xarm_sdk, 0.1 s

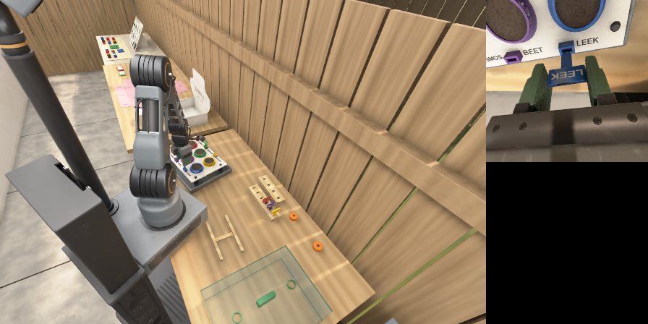R 329 190 933, 0 0 -100, -23 -97 0, 44. Base. Camera -200 -493 1691, 62 40 -67, 59 -80 6
arm.set_servo_cartesian([329.0, 189.7, 932.9, 180.0, -0.2, -13.5])
arm.set_gripper_position(395)
base.move(0.0, 0.0, 0.0)

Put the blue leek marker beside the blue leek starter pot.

arm.set_servo_cartesian([329.6, 189.6, 928.6, 180.0, -0.2, -13.5])
arm.set_gripper_position(350)
base.move(0.1, 0.0, 0.0)
